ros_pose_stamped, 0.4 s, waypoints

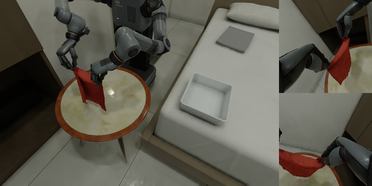R 713 48 819, 23 33 -92, 96 -23 16, 0, tips 16 38 124, 24 51 125, 6 50 125, -13 48 121. L 714 229 826, 10 -20 -97, -76 62 -21, 0, tips 15 -42 124, 24 -49 124, 6 -51 125, -13 -47 121. Camera 1031 609 1285, -57 -29 -77, -49 87 3
right_pose: {position: {x: 0.7127, y: 0.0478, z: 0.8187}, orientation: {x: -0.760, y: -0.617, z: -0.197, w: 0.056}}
right_gripper: {position: 0.0000}
right_thumb: {thumb_x: 0.0159, thumb_y: 0.0376, thumb_z: 0.1241}
right_index: {index_x: 0.0238, index_y: 0.0511, index_z: 0.1251}
right_middle: {middle_x: 0.0056, middle_y: 0.0503, middle_z: 0.1250}
right_ring: {ring_x: -0.0126, ring_y: 0.0476, ring_z: 0.1213}
left_pose: {position: {x: 0.7141, y: 0.2288, z: 0.8256}, orientation: {x: -0.423, y: 0.899, z: -0.113, w: 0.004}}
left_gripper: {position: 0.0000}
left_thumb: {thumb_x: 0.0154, thumb_y: -0.0416, thumb_z: 0.1242}
left_index: {index_x: 0.0236, index_y: -0.0486, index_z: 0.1243}
left_middle: {middle_x: 0.0056, middle_y: -0.0507, middle_z: 0.1251}
left_ring: {ring_x: -0.0126, ring_y: -0.0474, ring_z: 0.1206}

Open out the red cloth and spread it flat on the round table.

right_pose: {position: {x: 0.7088, y: 0.0449, z: 0.8189}, orientation: {x: -0.832, y: -0.518, z: -0.174, w: 0.093}}
right_thumb: {thumb_x: 0.0194, thumb_y: 0.0610, thumb_z: 0.1146}
right_index: {index_x: 0.0228, index_y: 0.0353, index_z: 0.1182}
right_middle: {middle_x: 0.0056, middle_y: 0.0433, middle_z: 0.1214}
right_ring: {ring_x: -0.0131, ring_y: 0.0475, ring_z: 0.1213}
left_pose: {position: {x: 0.7100, y: 0.2326, z: 0.8253}, orientation: {x: -0.437, y: 0.892, z: -0.113, w: 0.005}}
left_gripper: {position: 0.0002}
left_thumb: {thumb_x: 0.0192, thumb_y: -0.0657, thumb_z: 0.1146}
left_index: {index_x: 0.0226, index_y: -0.0351, index_z: 0.1185}
left_middle: {middle_x: 0.0056, middle_y: -0.0436, middle_z: 0.1215}
left_ring: {ring_x: -0.0121, ring_y: -0.0472, ring_z: 0.1205}
